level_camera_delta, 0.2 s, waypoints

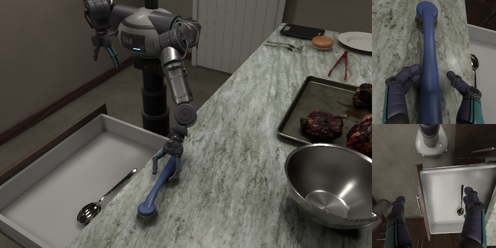R -268 460 975, 0 100 0, 87 0 -49, 83, tips 0 -50 96, 8 49 97, -8 49 97. L -59 613 598, -36 68 -64, -91 -9 41, 38, tips 0 25 96, 8 -24 97, -8 -24 97. Camera 632, 0 60 80, 100 0 0

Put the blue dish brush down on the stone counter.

L501494502500500500511t500507500i500493500m500493500
